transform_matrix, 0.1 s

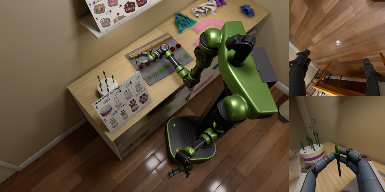R 507 -472 993, 99 -4 -11, -4 -100 0, 6, tips 0 -11 145, 12 13 146, -12 11 146. L 281 427 804, 33 34 -88, -94 6 -33, 126, tips 0 75 145, 12 -74 147, -12 -74 147. Base. Camera 546 596 2367, -4 -46 -88, -100 8 1
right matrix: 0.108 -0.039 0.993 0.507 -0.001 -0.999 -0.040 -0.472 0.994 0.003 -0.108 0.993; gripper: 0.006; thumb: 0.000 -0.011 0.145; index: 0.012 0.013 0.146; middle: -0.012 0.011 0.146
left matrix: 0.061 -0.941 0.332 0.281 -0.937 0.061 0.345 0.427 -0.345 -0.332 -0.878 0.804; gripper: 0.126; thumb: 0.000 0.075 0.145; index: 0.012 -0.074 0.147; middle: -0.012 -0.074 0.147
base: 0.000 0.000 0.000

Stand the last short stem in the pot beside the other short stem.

right matrix: 0.108 0.100 0.989 0.553 0.014 -0.995 0.099 -0.421 0.994 0.003 -0.108 0.997; gripper: 0.000; thumb: 0.000 0.010 0.134; index: 0.012 -0.006 0.138; middle: -0.012 -0.006 0.138
left matrix: 0.061 -0.941 0.333 0.281 -0.937 0.061 0.344 0.427 -0.344 -0.333 -0.878 0.804
